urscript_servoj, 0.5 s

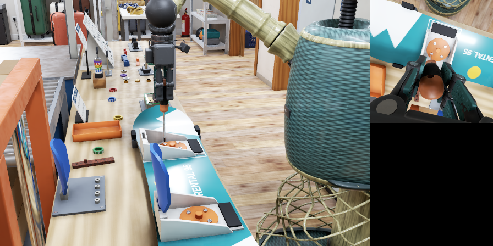R joints 125 20 75 106 122 81 70, 604 95 226, -1 0 -100, -16 99 0, 30. Torso joints 454. Base. Camera 570 1203 600, -2 -92 -39, -100 2 0
servoj([2.1766, 0.3499, 1.3168, 1.8536, 2.1215, 1.4065, 1.2175])
rq_move(187)
set_torso([0.454])
set_base([0.000, 0.000, 0.0000])

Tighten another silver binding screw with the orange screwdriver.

servoj([2.0431, 0.3680, 1.4681, 1.8512, 2.0213, 1.5316, 0.2406])
rq_move(206)
set_base([0.000, 0.000, -0.0002])
